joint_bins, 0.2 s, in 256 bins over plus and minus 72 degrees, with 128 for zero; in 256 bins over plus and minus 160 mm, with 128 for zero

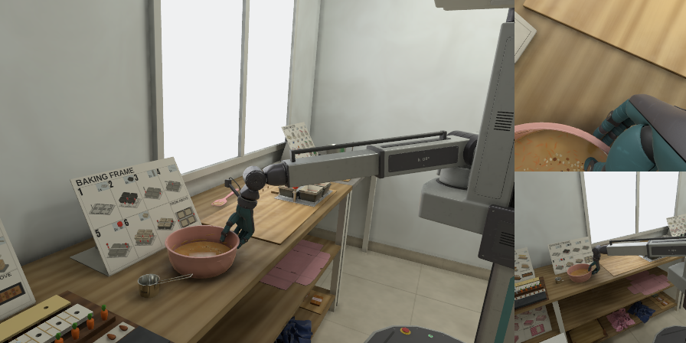R joints -53 82 288 -1 -68 142, 558 683 52, 11 74 -66, 11 -67 -73, 24, tips 15 31 122, 21 71 123, 4 70 123, -12 63 120, -27 64 108. Torso joints 686. Base. Camera -222 1418 570, 64 -72 -25, -74 -67 4

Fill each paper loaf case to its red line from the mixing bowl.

128 128 128 128 128 128 56 128 130 128 128 128 128 128 128 128 128 128 128 128 126 128 128 128 128 128
